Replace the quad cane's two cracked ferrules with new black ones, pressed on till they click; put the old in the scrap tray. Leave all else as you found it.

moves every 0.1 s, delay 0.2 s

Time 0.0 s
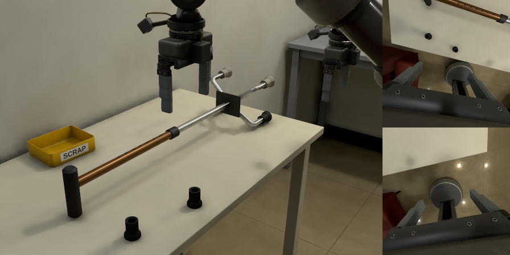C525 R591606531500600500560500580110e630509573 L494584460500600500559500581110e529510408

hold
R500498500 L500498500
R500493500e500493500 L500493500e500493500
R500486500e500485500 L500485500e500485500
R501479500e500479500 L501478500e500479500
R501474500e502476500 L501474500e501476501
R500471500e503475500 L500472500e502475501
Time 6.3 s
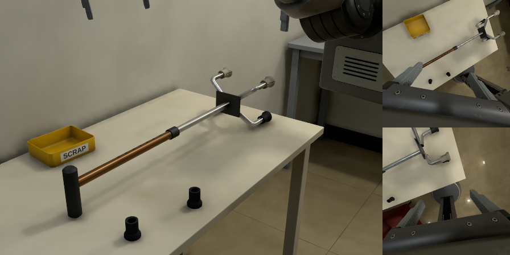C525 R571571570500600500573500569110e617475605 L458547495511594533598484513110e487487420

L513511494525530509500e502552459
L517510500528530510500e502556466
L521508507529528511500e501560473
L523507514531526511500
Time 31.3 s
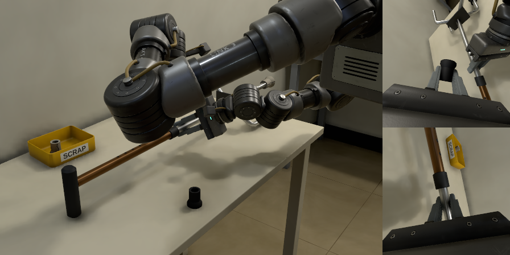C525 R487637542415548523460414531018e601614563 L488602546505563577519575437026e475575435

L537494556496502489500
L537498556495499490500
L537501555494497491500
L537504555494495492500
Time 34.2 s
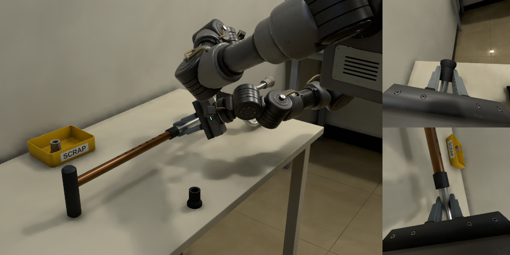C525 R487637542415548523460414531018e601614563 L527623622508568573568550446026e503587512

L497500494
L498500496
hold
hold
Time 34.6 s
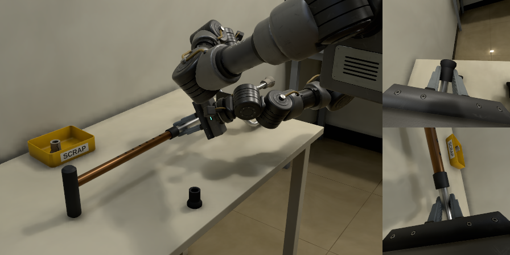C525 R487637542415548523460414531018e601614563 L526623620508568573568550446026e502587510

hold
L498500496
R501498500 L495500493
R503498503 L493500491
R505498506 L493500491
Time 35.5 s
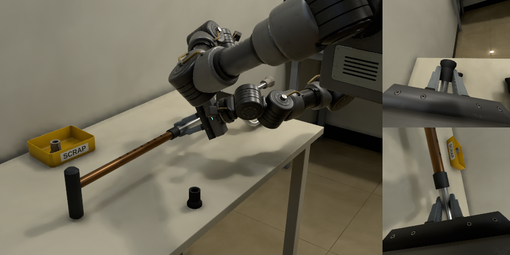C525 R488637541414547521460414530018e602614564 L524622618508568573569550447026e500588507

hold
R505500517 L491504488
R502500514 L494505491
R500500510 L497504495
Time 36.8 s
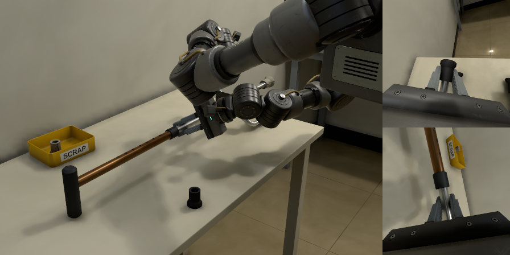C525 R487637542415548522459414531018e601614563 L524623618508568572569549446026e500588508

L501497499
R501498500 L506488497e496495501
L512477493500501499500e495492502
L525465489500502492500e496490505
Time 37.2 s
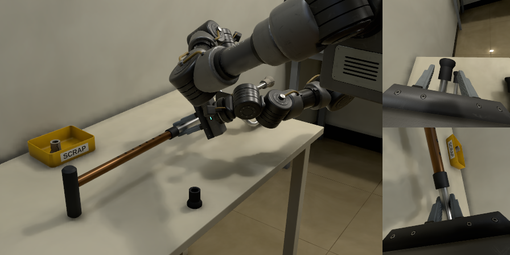C525 R487637542415548522460414531018e601614563 L524623617508569572569549446056e500588508

L538459486498504484500
L548463481493505476500
L551471476486506471500e498478514
L546486468478504471500e490468512
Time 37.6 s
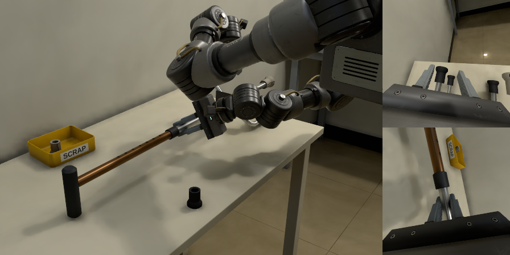C525 R487637542415548522460414531018e601614563 L533611613516568572572542444056e499584509

L536497464472501474500e487465509
L525509464472499480500e489472506
L517514470476498486500e492479503
L510516481485499492500e495489500
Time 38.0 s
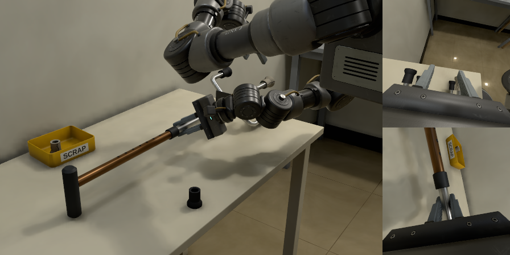C525 R487637542415548522460414531018e601614563 L550604602545573552577498436056e496574514

L507514491e497497498
L503509497
hold
hold
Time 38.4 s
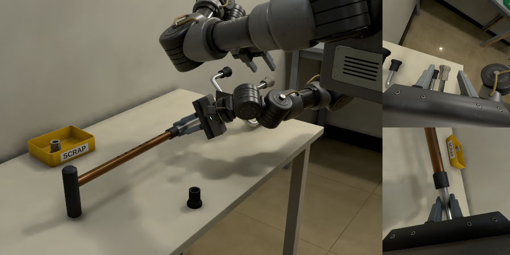C525 R487637542415548522460414531018e601614563 L555609593554576536576474441056e494569514

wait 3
R501497500
hold
hold
L503508498
L506517497
L507525496
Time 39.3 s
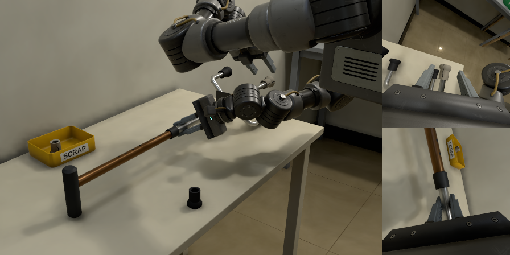C525 R487637542415548522460414531018e601614563 L555610593554576536576474441056e494569514

L507526496
L506522497
L504514498
L502506499
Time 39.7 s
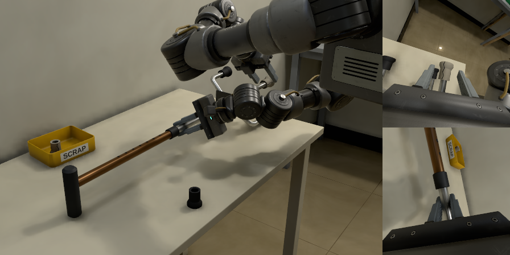C525 R487637542415548523460414531018e601614563 L557619592554576536576474441056e495575512

L501502499
hold
L501500499500500500460
L501500499500500500460
L501499500500500500460
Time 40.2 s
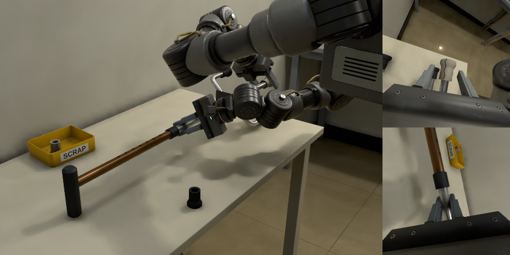C525 R487637542415548523460414531018e601614563 L558623591554576536576474441056e496578512

L501499500
L501499500500500500460
L501500499500500500472
hold
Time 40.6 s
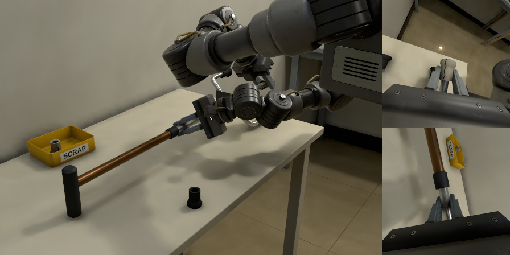C525 R487637542415548523460414531018e601614563 L558623591554576536576474441026e496578512

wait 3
L503499503
L505499506
L508499509
L511499511
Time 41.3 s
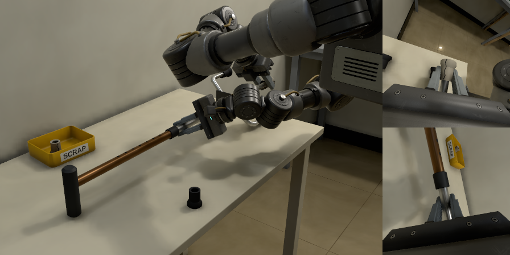C525 R487637542415547523460414531018e601614563 L558623592554576536576474441026e496578512

L513499513
L516499516
L513500515
L510499512
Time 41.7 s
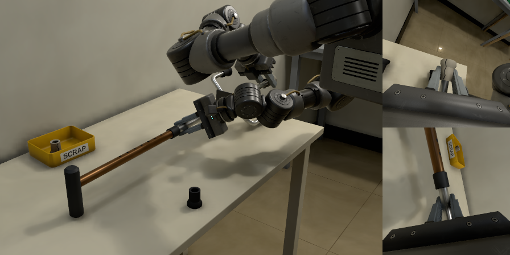C525 R487637542415548523460414531018e602614564 L561623595554576536576474441026e498577514

L508499509
L506499507
L504499504
hold
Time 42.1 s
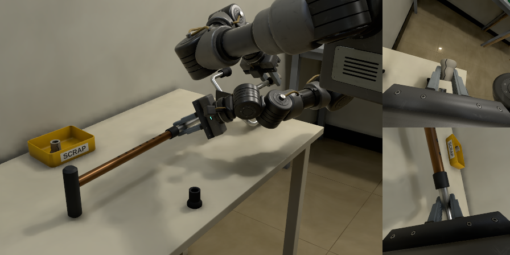C525 R487637542415548523460414531018e601614563 L564623600554576536576474441026e503576519

hold
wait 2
L498486503
L492474506500501502500
L473471504500502507500
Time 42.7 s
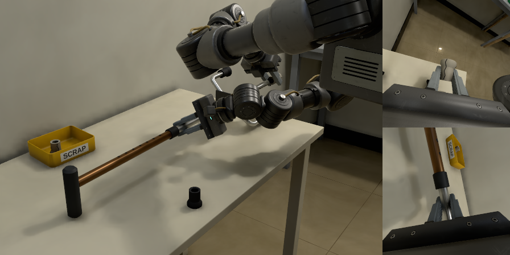C525 R487637542415548523460414531018e601614563 L565623601554576536576474441026e504576520

L453477499500503513500e480458500
L437485494500504517500e475453495
L432490491499505518500e476451491
L432494489498505518500e480451491
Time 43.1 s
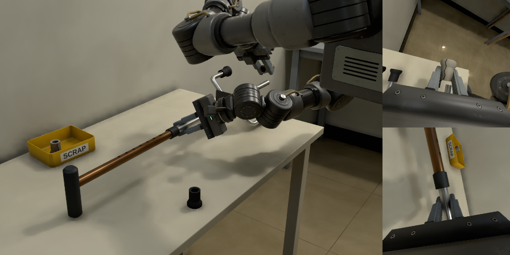C525 R487637542415548523460414531018e601614563 L555613602548580535577481439026e500565522

L433495488498505519500e484454492
L432496486497506519500e488463491
Re500500501 L434497484497506518500e490468491
L432498482496506518500e492469491
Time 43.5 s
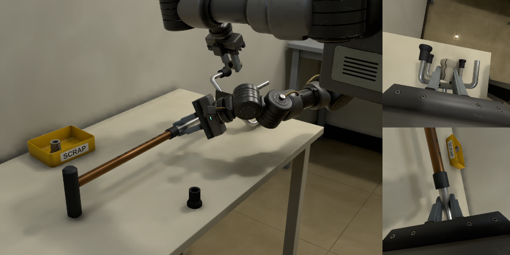C525 R487637542415548523460414531018e601614563 L527610599529591531575499434026e491545519

L432498481496506519500
L434502478494506519500
L435503477494507518500
L436505475493507518500
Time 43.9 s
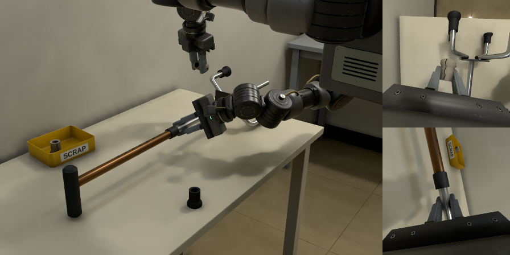C525 R487637542415548523460414531018e601614564 L500610592508596525567514427026e487534515

L436507472492507518500
L437508470491506518500
L439510469491506517500e496499495
L441512468490507516500e496502495
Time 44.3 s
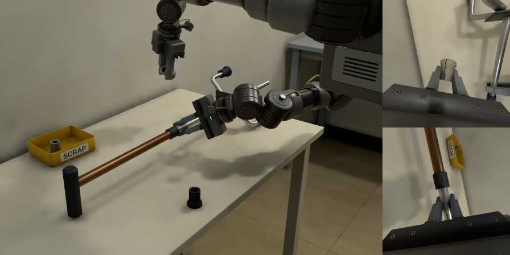C525 R487637542415548523460414531018e601614564 L474612583486598517555522419026e485530512

L441513465489507516500e495507494
L443515463488506516500
L445516462488506516500
L446517461487506516500
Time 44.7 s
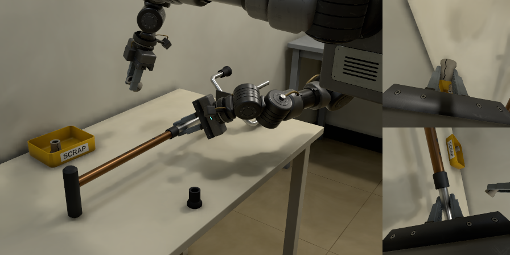C525 R487637542415548523460414531018e601614563 L449616570465594506542521412026e483531510

L448516460486506515500
L449517458485505514500e498526496
L452516459486505514500e496531493
L461519465488504511500e498533493
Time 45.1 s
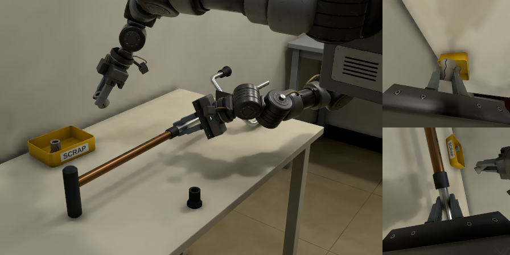C525 R487637542415548523460414531018e601614563 L426623555446584494531513406026e482538508

L473520475491503508500e501532496
L487518487
L497515496
L502508501500500501500
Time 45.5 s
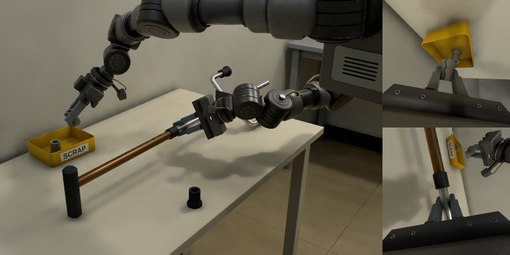C525 R487637542415548523460414531018e601614563 L409630541434573484524501403026e481550506

L503504501
hold
hold
L501508500
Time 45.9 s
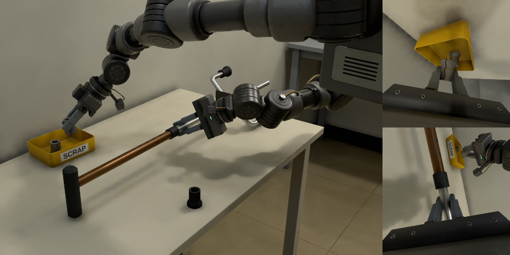C525 R487637542415548523460414531018e601614563 L408635541432572483524500403026e483554507

L500517500
L501525500
L500525501
L501520501
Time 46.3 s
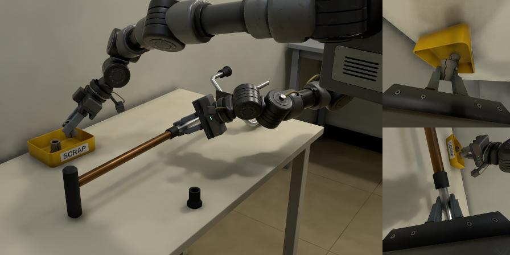C525 R487637542415548523460414531018e601614563 L408638540433572483524500403026e484557508

L501514501501500500512
hold
L501502500
hold
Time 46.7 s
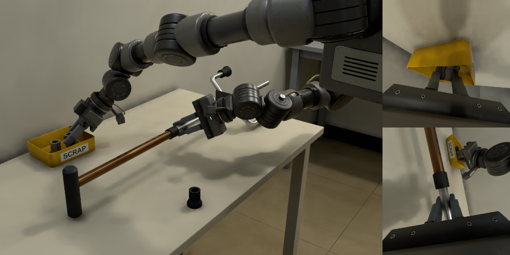C525 R487637542415548523460414531018e601614563 L408647541433572483524500403026e490566511

hold
hold
hold
hold
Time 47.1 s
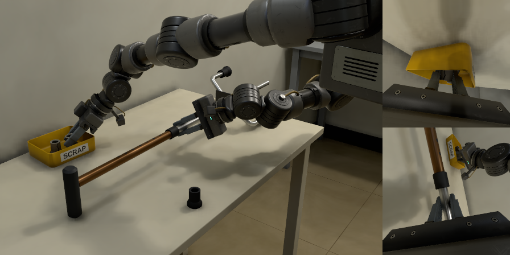C525 R487637542415548523460414531018e601614563 L408647541433572484524500403026e490567512

hold
hold
L501484499
L502468498501498499512
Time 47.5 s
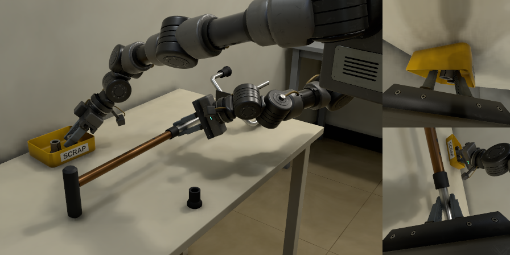C525 R487637542415548523460414531018e601614563 L408647541433572484524500403038e490567512

L507459491507490495500
L515461482513480490500
L522467475517472487500
L527474471518466485500
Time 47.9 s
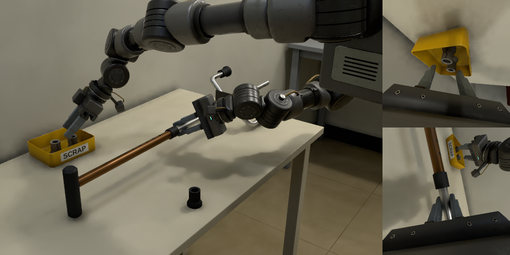C525 R487637542415548523460414531018e601614563 L410636539437576482532505405050e483556506

L531480469516463484500e485480476
L534483468514461484500e487477479
L537485468511460484500e489476479
L540487467508459485500e490476477
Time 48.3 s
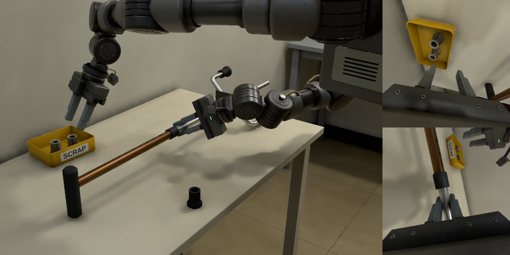C525 R487637542415548523460414531018e601614563 L420627527463591479572513432050e474545495

Re500500500 L543492465504458485500e492478478
L546495464501458485500e492481475
L548499463498458484500e493489473
L550501464495458485500e493490472
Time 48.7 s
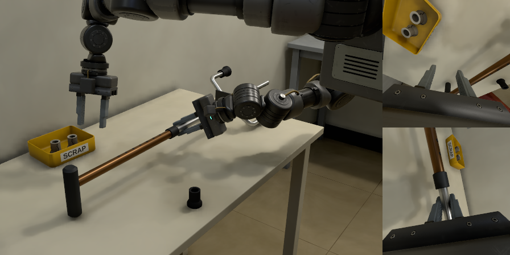C525 R487637542415548523460414531018e601613563 L436623514495597476598500482050e470535485

L553506463492458485500e494494471
L554507463490460485500e495495470
L557512462487460484500e495502469
L557513463484461484500e495513467
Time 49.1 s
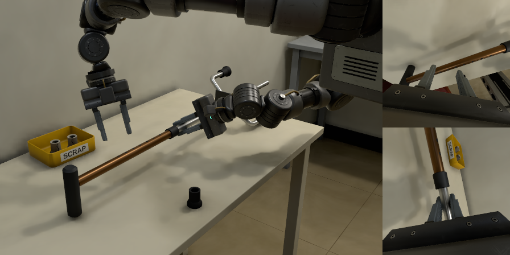C525 R487637542415548523460414531018e601614563 L455624500528593476591483538050e467531474

L558515462481462484500e497517467
L557516463480464484500e498523464
L552514467480469485500e500525468
L545512472482474487500e500526471
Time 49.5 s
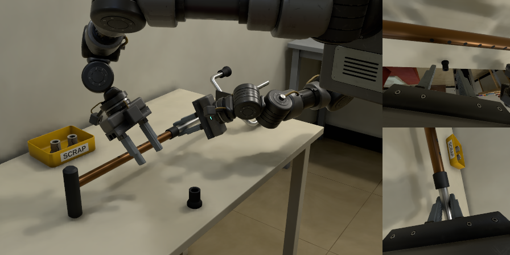C525 R487637542415548523460414531018e601614563 L477630485558579479555482582050e465535460

L535509478485480490500
L525507485489486493500
L514504492494493496500
hold
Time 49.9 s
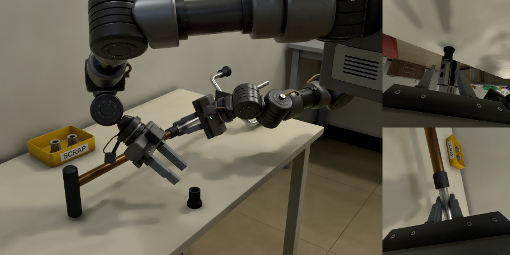C525 R487637542415548523460414531018e601613563 L492634474575564484523497597050e465544448

hold
hold
L507510502
L514522505
L518529503
